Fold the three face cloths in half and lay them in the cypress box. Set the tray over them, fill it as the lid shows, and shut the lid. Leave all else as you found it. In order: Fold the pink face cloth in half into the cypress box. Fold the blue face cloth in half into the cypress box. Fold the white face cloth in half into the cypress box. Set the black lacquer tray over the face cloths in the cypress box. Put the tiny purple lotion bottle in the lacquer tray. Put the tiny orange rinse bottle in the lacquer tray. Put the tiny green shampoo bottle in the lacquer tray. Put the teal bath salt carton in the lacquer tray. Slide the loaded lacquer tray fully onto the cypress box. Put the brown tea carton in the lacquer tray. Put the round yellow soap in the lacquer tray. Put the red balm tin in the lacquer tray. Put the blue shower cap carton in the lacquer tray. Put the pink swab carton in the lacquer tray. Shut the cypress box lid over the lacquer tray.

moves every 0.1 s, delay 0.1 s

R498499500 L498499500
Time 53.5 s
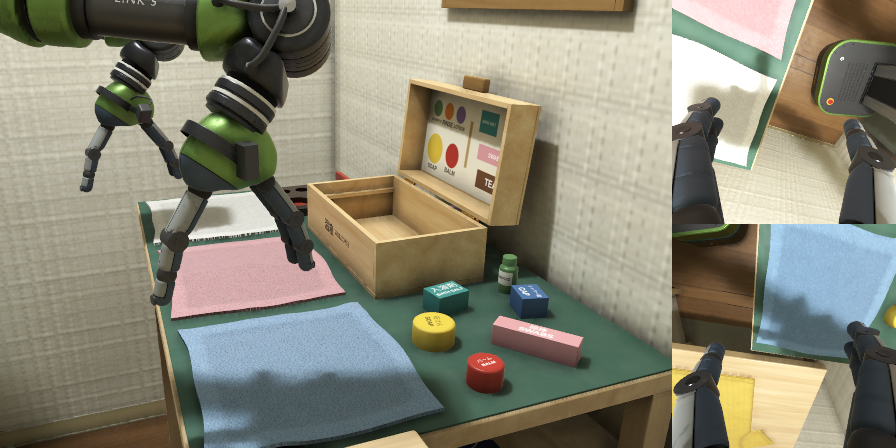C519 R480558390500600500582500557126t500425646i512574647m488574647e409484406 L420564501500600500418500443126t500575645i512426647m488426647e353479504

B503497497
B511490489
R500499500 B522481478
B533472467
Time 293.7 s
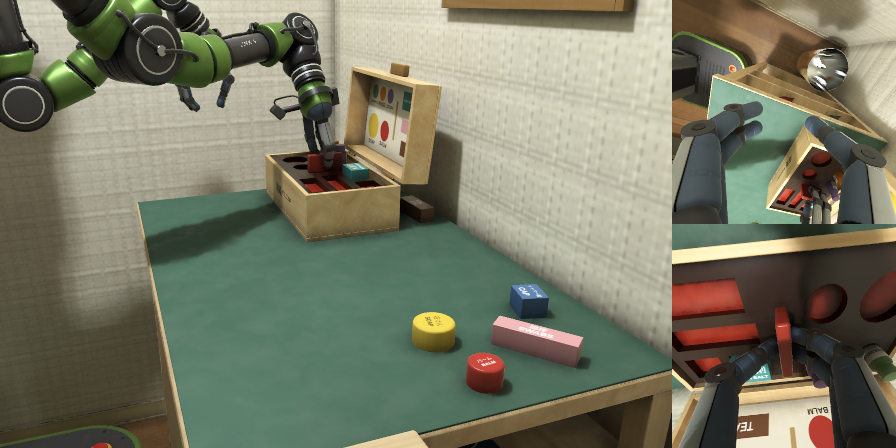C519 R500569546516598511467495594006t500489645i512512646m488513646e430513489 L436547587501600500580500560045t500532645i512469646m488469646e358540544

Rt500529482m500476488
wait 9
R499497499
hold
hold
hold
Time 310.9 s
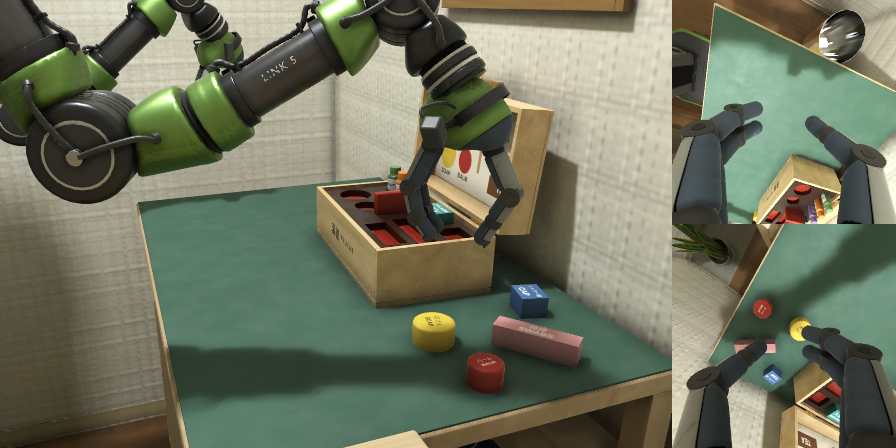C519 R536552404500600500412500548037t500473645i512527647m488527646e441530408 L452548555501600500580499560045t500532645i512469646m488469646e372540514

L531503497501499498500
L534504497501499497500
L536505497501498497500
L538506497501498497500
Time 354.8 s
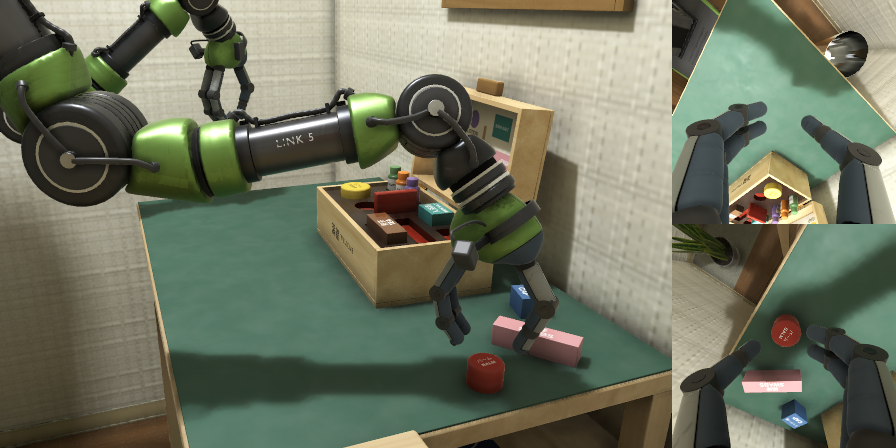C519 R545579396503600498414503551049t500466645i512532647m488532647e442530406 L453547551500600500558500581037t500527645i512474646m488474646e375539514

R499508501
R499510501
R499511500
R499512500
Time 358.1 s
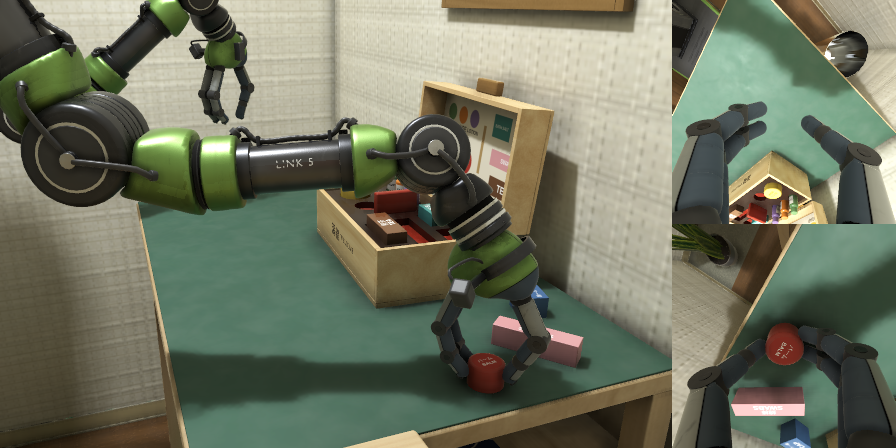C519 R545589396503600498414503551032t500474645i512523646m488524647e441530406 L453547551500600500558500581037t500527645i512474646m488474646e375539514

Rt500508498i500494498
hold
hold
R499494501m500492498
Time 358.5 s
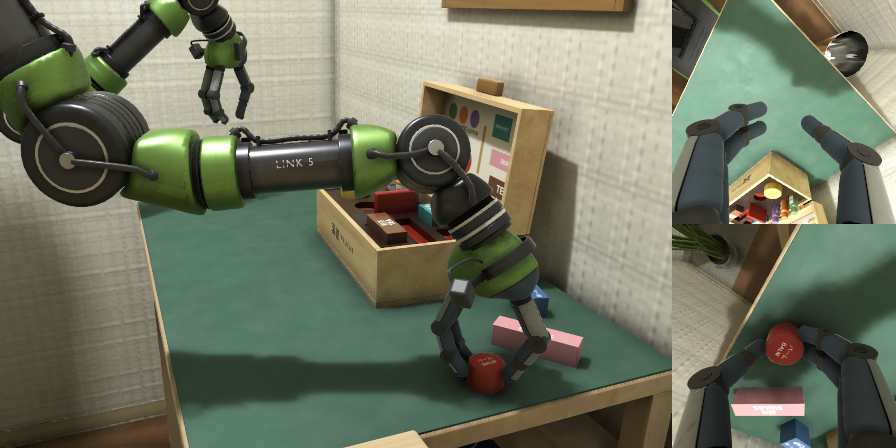C519 R545589396503600498414503551032t500474645i512523646m488524647e441530406 L453547551500600500558500581037t500527645i512474646m488474646e375539514

R498488501
R498482502t500509498
R497479502
R496477503
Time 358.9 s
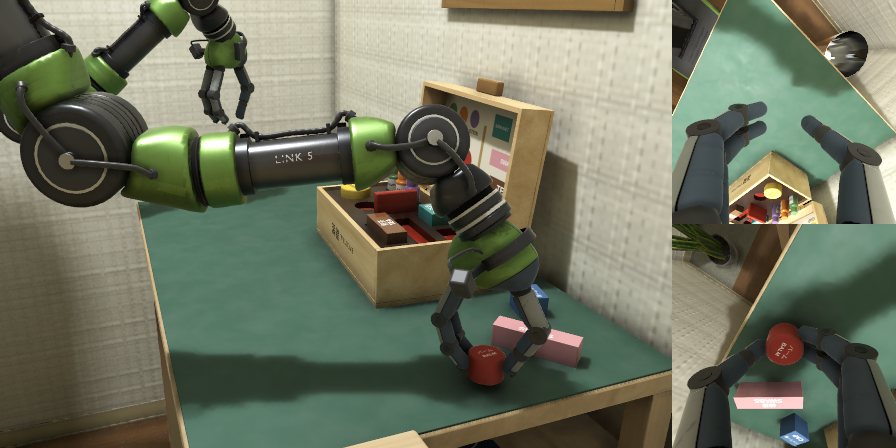C519 R544585396503600498414503551031t500474645i512523646m488524647e441531406 L454547551500600500558500581037t500527645i512474646m488474646e375539514

R495476505
R493476507500498500500
R490476509500497500500
R487476513500496500500
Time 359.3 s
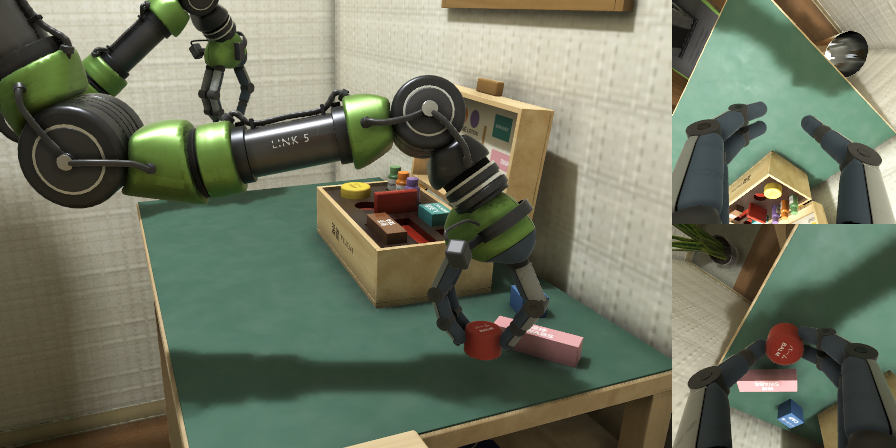C519 R543578398503600498413503550031t500475645i512523646m488524647e440531406 L454547551500600500558500581037t500527645i512474646m488474646e375539514

R484475516500496500500
R482475520500495500500
R480475524500495500500
R477477527500494500500
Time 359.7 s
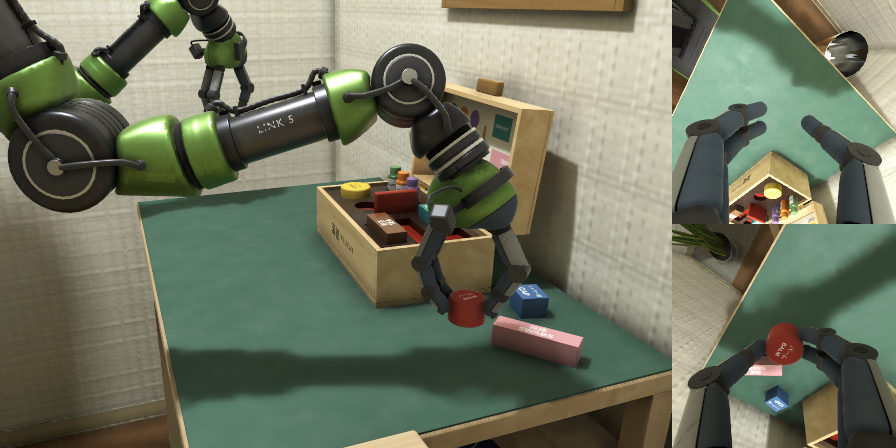C519 R539571403503600498411504546031t500475645i512523646m488524647e437532407 L453547551500600500558500581037t500527645i512474646m488474646e375539514

R477478530500495500500
R476480532500494500500
R477482533500494500500
R478484534501494500500
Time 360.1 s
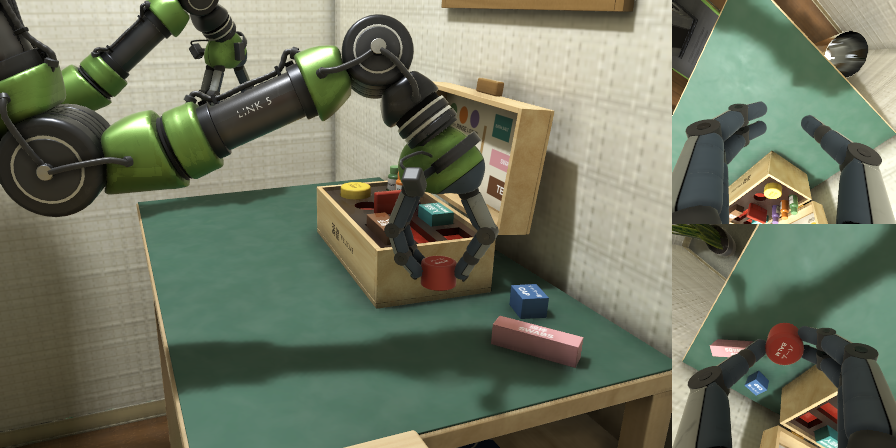C519 R532565412504600498409504541031t500475645i512523646m488524647e432534409 L453547552500600500558500581037t500527645i512474646m488474646e375539514

R479486535501494501500
R480487537501494501500
R479488539500494501500
R479489540500494500500
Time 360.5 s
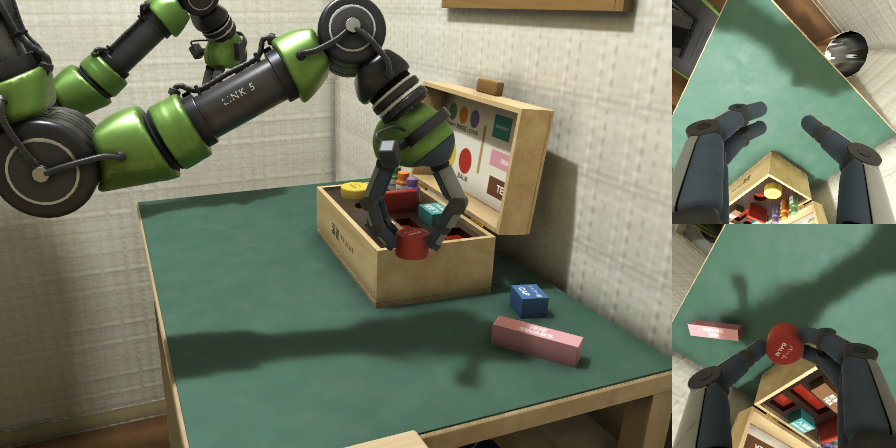C519 R526560423503600499406504535031t500475645i512523646m488524647e429535412 L453547552500600500558500581037t500527645i512474646m488474646e375539514

R479490541500494500500
R479491542500494500500
R480492542500494500500
R480493543500494500500
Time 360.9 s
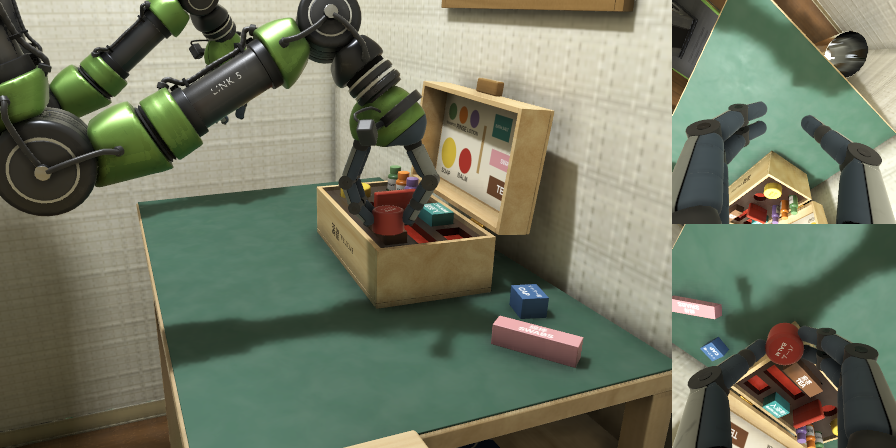C519 R520558436504600499404504529031t500475645i512523646m488524647e426536414 L453547552500600500558500581037t500527645i512474646m488474646e375539514

R481494543501494500500
R482496543501494500500
R484498543501494500500
R486499544500494500500
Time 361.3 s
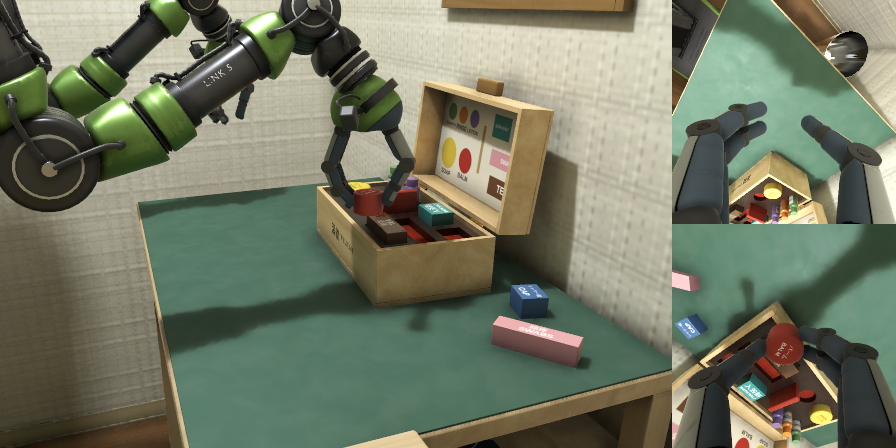C519 R514556449504600499403504522031t500475645i512523646m488524647e424536418 L453547552500600500558500581037t500527645i512474646m488474646e375539514

R488499545500494500500
R490499545500493500500
R492499545501493500500
R494499543501494500500
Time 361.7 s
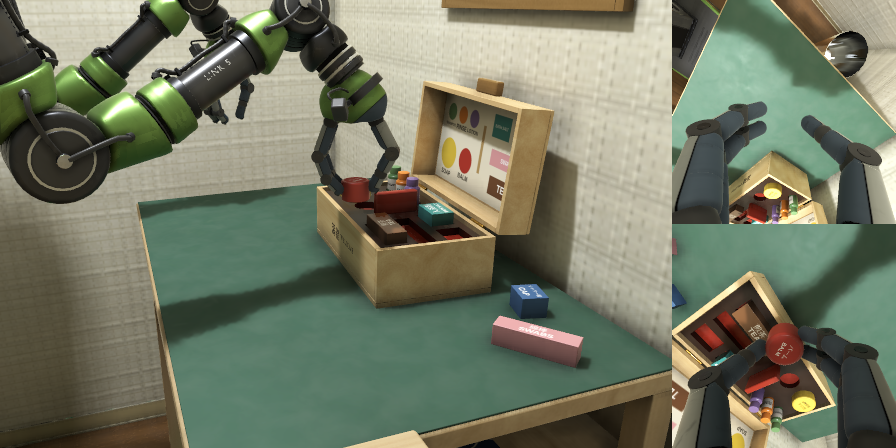C519 R511556465504600499401504515031t500475645i512523646m488524647e425535423 L453547552500600500558500581037t500527645i512474646m488474646e375539514

R496499542501494500500
R498499539500494500500
R500499536500494500500
R503501534500495500500
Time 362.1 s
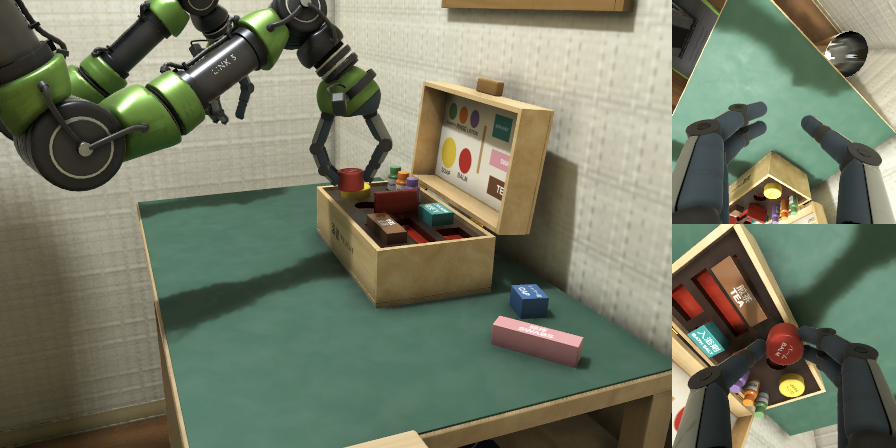C519 R510556477504600499400504508031t500475645i512523646m488524647e428533428 L453547552500600500558500581037t500527645i512474646m488474646e375539514

R506503533500495500500
R510507531500496500500
R513509529500496500500
R513513523500497500500
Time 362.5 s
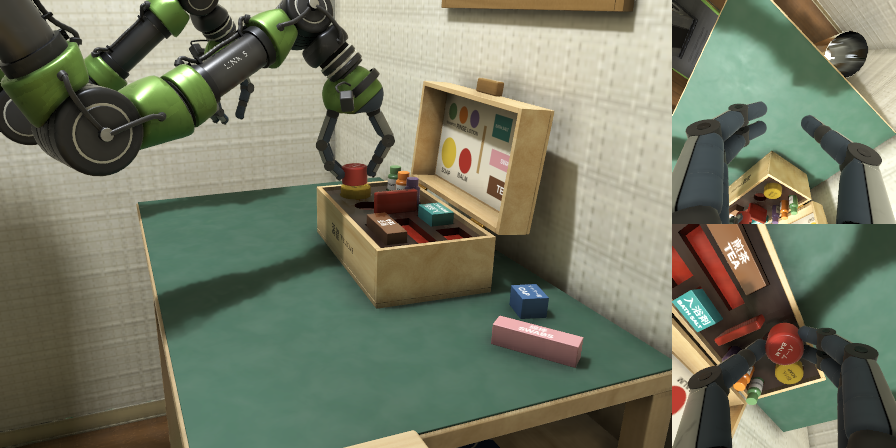C519 R512558486503600499400504504031t500475645i512523646m488524647e431531433 L453547552500600500558500581037t500527645i512474646m488474646e375539514

R513514518501497500500
R510516511
R507517506
R504518502
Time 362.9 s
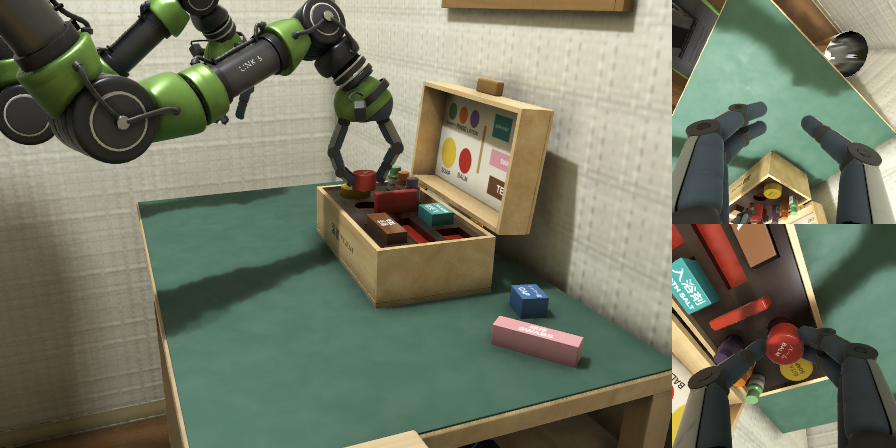C519 R516562492503600500400503501031t500475645i512523646m488524647e434528436 L453547552500600500558500581037t500527645i512474646m488474646e375539514

R502517500
R501513500
hold
hold
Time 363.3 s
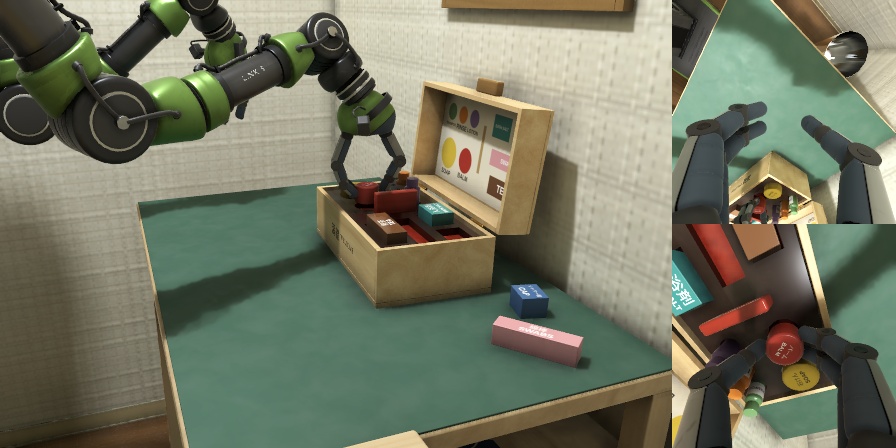C519 R517567492503600500400503501031t500475645i512523646m488524647e434528436 L453547552500600500558500581037t500527645i512474646m488474646e375539514

hold
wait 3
R500499498
hold
hold
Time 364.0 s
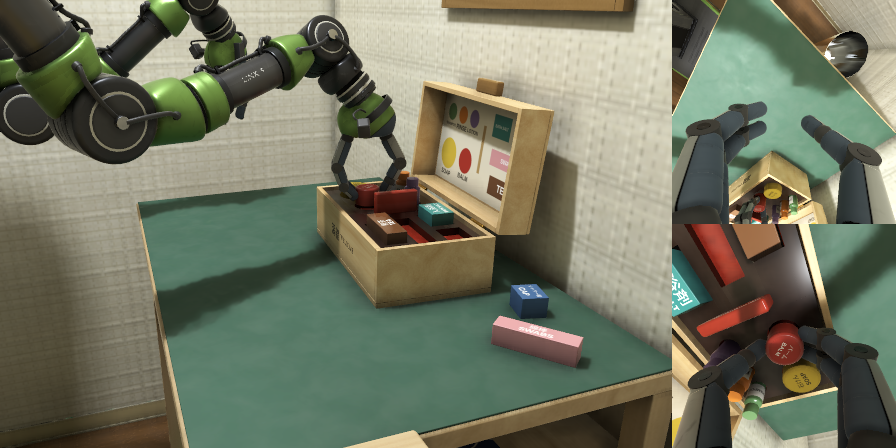C519 R517568492503600500400503501031t500475645i512523646m488524647e434528436 L453547552500600500558500581037t500527645i512474646m488474646e375539514

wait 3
R498500499
R498501500
R498502500
R499503500
R499504499
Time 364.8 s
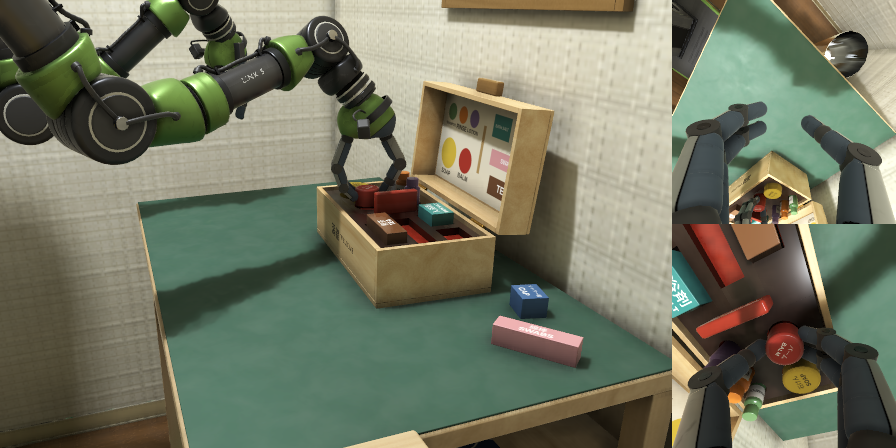C519 R517568492503600500400503501031t500475645i512523646m488524647e434528436 L453547552500600500558500581037t500527645i512474646m488474646e375539514

R500504499
R500504499
R500503499
R499503499
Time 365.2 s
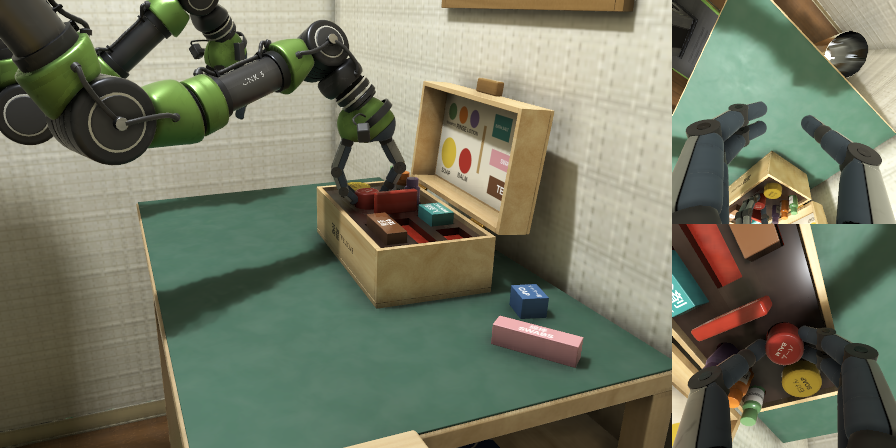C519 R517570492503600500400503501031t500475645i512523646m488524647e434528436 L453547552500600500558500581037t500527645i512474646m488474646e375539514

hold
hold
hold
hold
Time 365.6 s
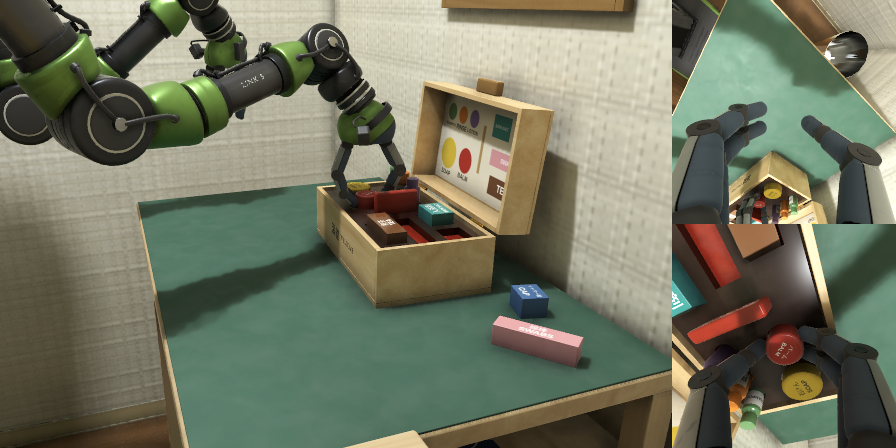C519 R517571492503600500400503501031t500475645i512523646m488524647e434529436 L453547552500600500558500581037t500527645i512474646m488474646e375539514

Rt500504499i500497499m500496499
Rt500501500i500499500m500499500
Rt500498500i500501500m500502500
Rt500497500i500503500m500503500
Rt500497500i500504500m500504500
hold
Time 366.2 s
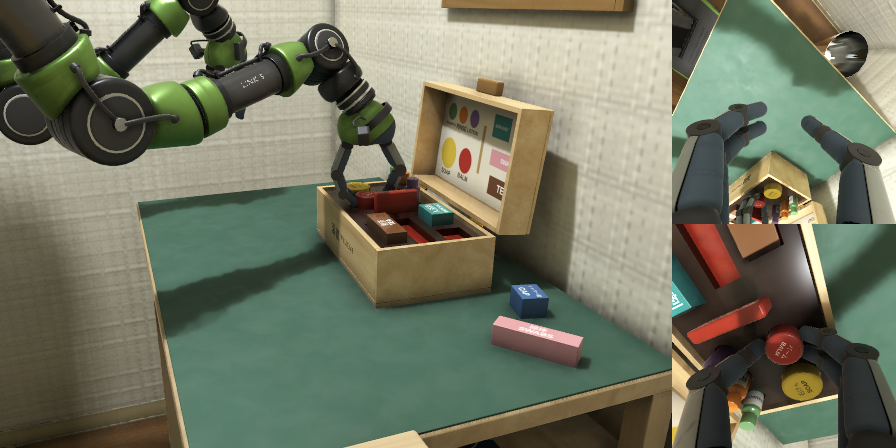C519 R517571492503600500400503501035t500472645i512524646m488525647e434529436 L453547552500600500558500581037t500527645i512474646m488474646e375539514

Rt500499500
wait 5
R499497499
R499494499
R499489499i500501500m500502500
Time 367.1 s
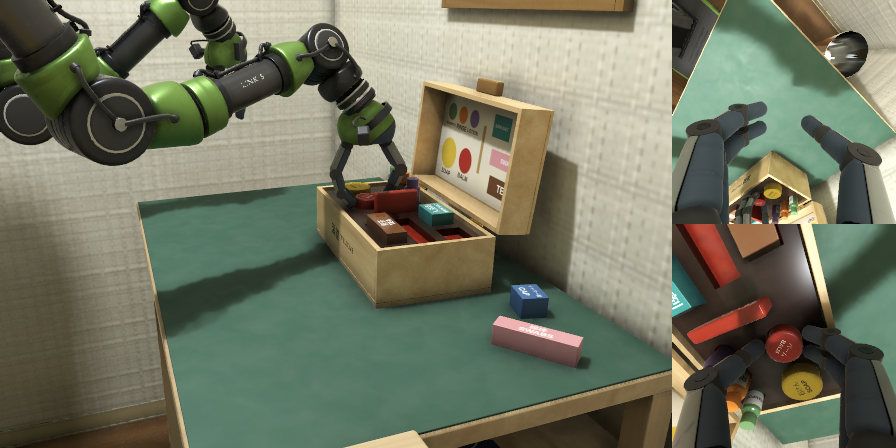C519 R517571492503600500400503501040t500470645i512527646m488528647e434529436 L453547552500600500558500581037t500527645i512474646m488474646e375539514

R499485499i500502500
R499481499t500499500m500501500
R498479499
R497478499
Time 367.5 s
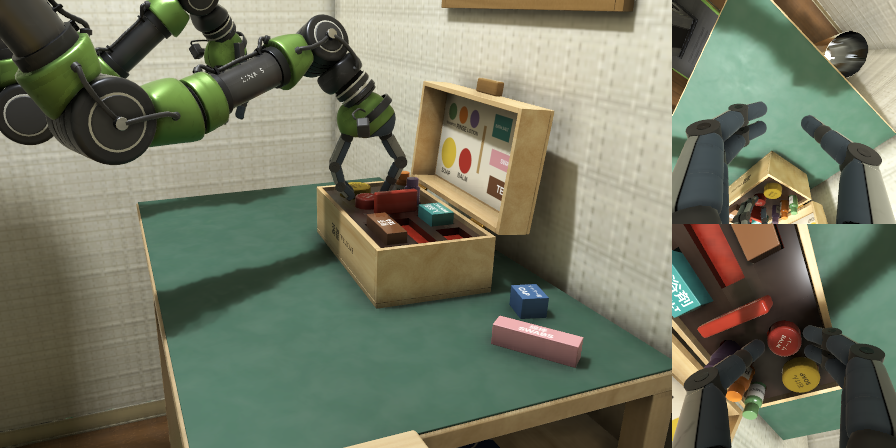C519 R517567492503600500400503501042t500470645i512529647m488530647e434528436 L453547552500600500558500581037t500527645i512474646m488474646e375539514

R496477499
R496478498
R495478498
R495480498
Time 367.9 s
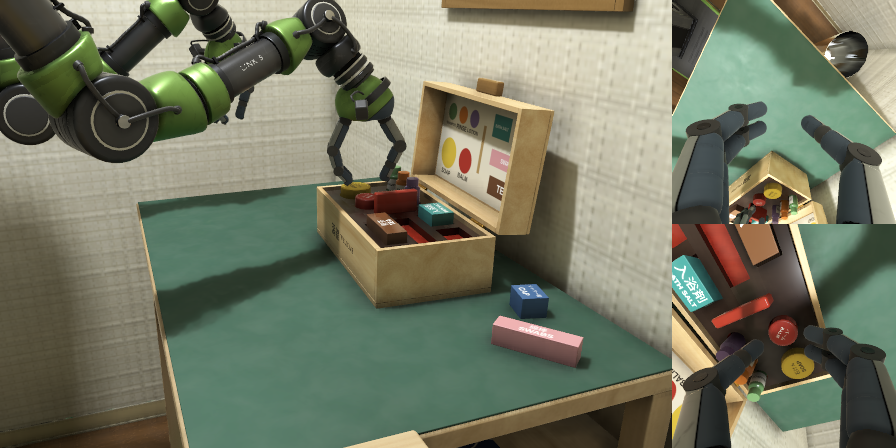C519 R516560492503600500400503501042t500470645i512529647m488529647e434528437 L453547552500600500558500581037t500527645i512474646m488474646e375539514

R495483498
R496487498
hold
hold
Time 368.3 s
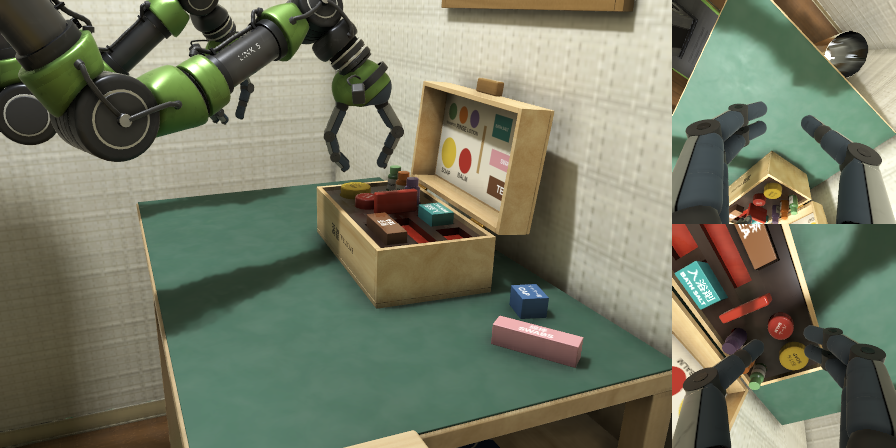C519 R515555492503600500400503501042t500470645i512529647m488529647e434528437 L453547552500600500558500581037t500527645i512474646m488474646e375539514

hold
hold
B500499500
B500491500
B500477500
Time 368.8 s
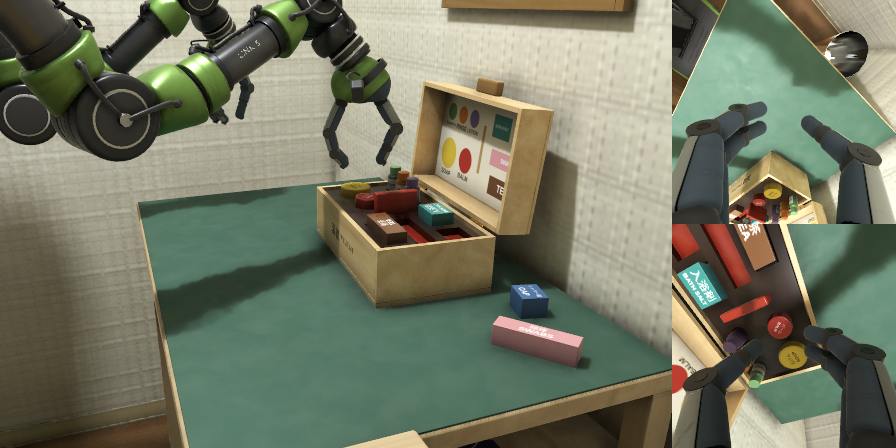C519 R515554491503600500400503501042t500470645i512529647m488529647e435528436 L453547552500600500558500581037t500527645i512474646m488474646e375539513

R500499497500500500500 B500461500
B500449500
B500442500
B500443501
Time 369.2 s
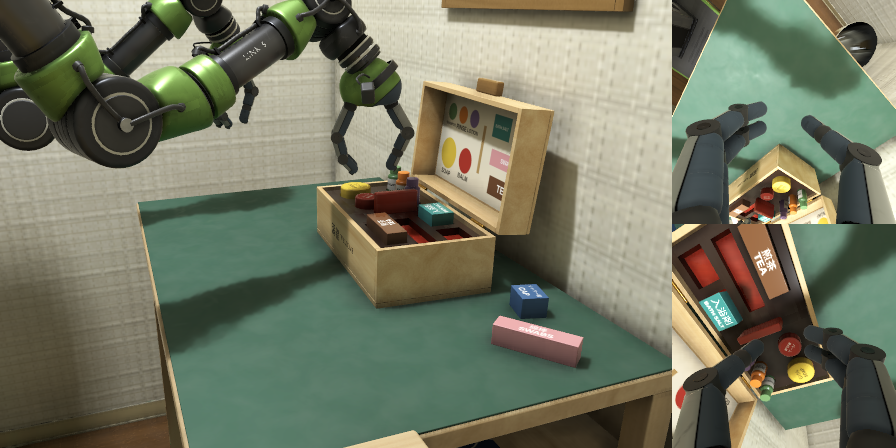C519 R519554479503600499400503501042t500470645i512529647m488529647e439528424 L458547539500600500558500581037t500527645i512474646m488474646e380539501

B500451501
B500465500
B500482500
hold
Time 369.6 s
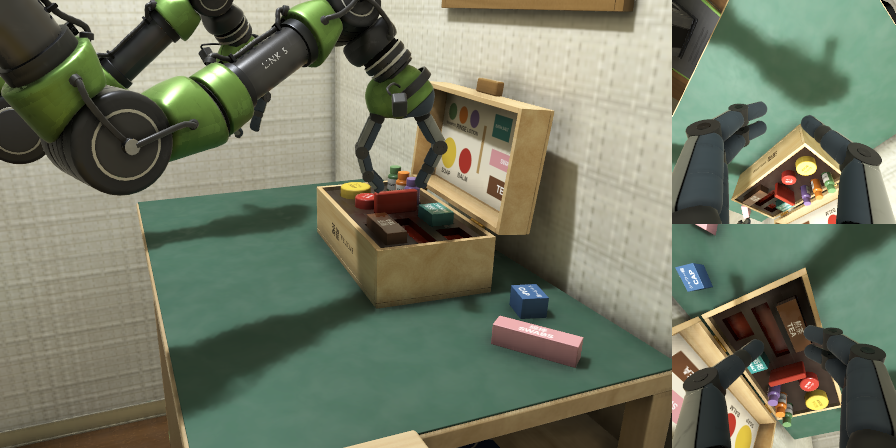C519 R527554457503600500400503501042t500470645i512529647m488529647e446528405 L465547518500600501558499581037t500527645i512474646m488474646e386539481

hold
hold
hold
hold
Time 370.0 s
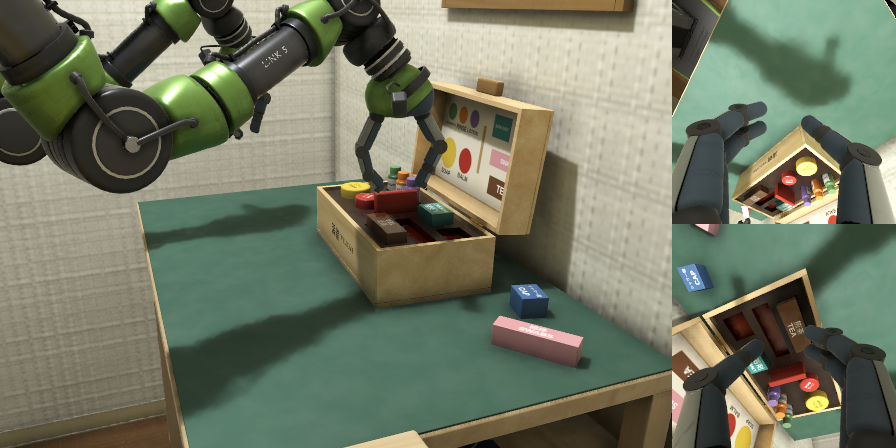C519 R526554459503600499400503501042t500470645i512529647m488529647e446527404 L465548519500600500558500581037t500527645i512474646m488474646e387539480

hold
hold
hold
hold
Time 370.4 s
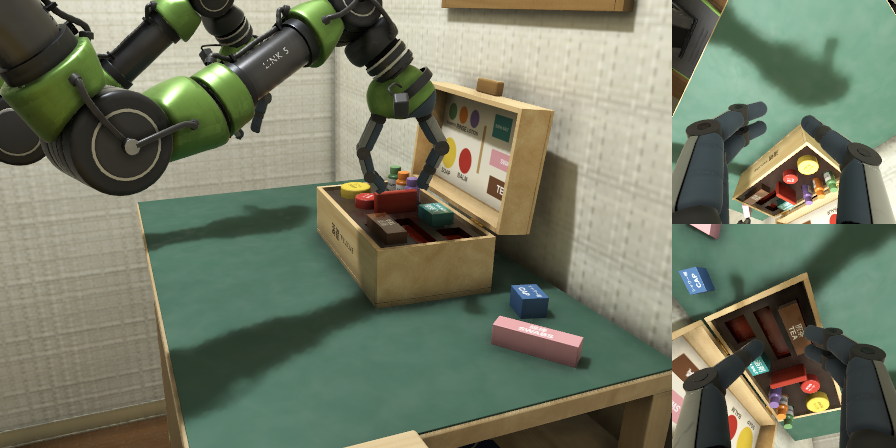C519 R527554458503600500400503501042t500470645i512529647m488529647e446528404 L465547518500600500558500581037t500527645i512474646m488474646e387539480

hold
hold
hold
R502499494t500497500i500504500m500503500
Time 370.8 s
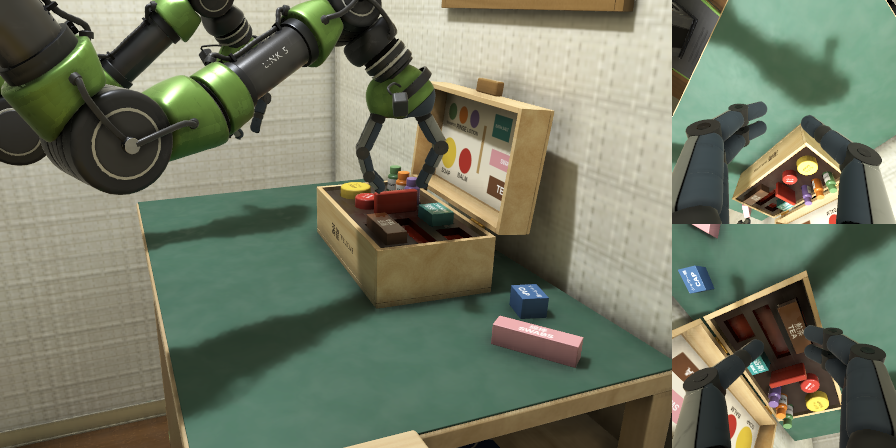C519 R527554458503600500400503501042t500470645i512529647m488529647e446528404 L465547518500600500558500581037t500527645i512474646m488474646e387539480

R504499490
R507500485501500499500i500503500
R509500481
R511501478502500499500
